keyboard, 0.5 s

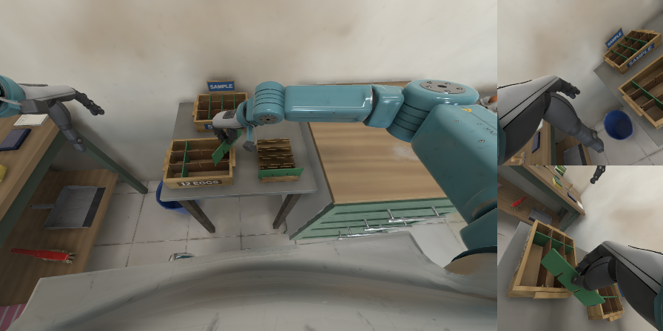R -69 436 353, -6 99 9, -88 -10 46, 0, tips 15 41 124, 20 54 125, 4 53 126. L -379 313 292, 0 100 0, 12 0 -99, 96, tips 15 12 123, 21 -106 124, 4 -106 125. Camera 516, 0 86 51, 100 0 0

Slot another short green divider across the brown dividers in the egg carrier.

R> a91 f12 s10 i1 q27 l1
